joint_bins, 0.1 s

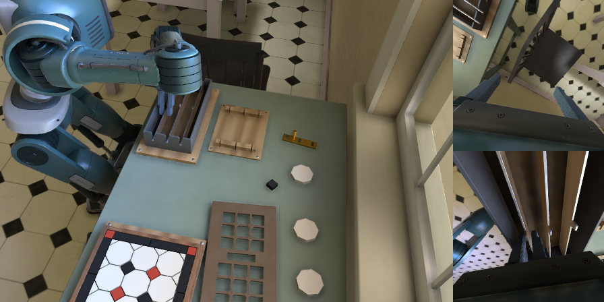R joints 103 26 -114 126 -83 86 25, 291 -136 851, -10 -32 -94, 95 -32 1, 14. L joints 117 34 -102 79 -69 98 -136, 515 195 1063, 0 0 -100, 0 100 0, 110. Torso joints 328. Base. Camera 318 -991 1658, 12 64 -76, 99 -13 4

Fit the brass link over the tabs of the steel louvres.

136 130 131 129 137 130 125 32 128 128 128 128 128 128 128 255 128 128 128 128
